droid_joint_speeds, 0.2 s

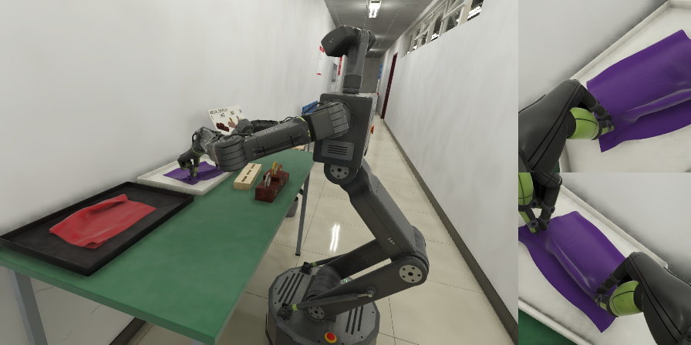R joints 65 18 -74 85 38 -63 57, 578 18 819, 2 15 -99, 97 22 5, 0, tips 16 38 124, 16 52 126, 6 45 63, -10 43 56, -22 42 51. L joints 66 43 -74 89 49 -55 51, 601 185 819, 3 -15 -99, -100 6 -4, 0, tips 15 -39 126, 16 -53 126, 6 -45 63, -10 -43 56, -22 -42 51. Torso joints 358. Base. Camera -123 1083 1235, 39 -86 -33, -90 -43 6

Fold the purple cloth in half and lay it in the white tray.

[0.06, 0.00, 0.03, -0.03, -0.08, 0.02, 0.01, 0.99, 0.000, 0.000, 0.000, 0.000, 0.000, 0.000, 0.000, 0.000, 0.000, 0.000, 0.000, 0.000, 0.000, 0.000, 0.000, 0.05, -0.03, 0.04, -0.05, -0.06, 0.04, -0.03, 1.00, 0.000, 0.000, 0.000, 0.000, 0.000, 0.000, 0.000, 0.000, 0.000, 0.000, 0.000, 0.000, 0.000, 0.000, 0.000, 0.000, 0.000, 0.000, 0.00]
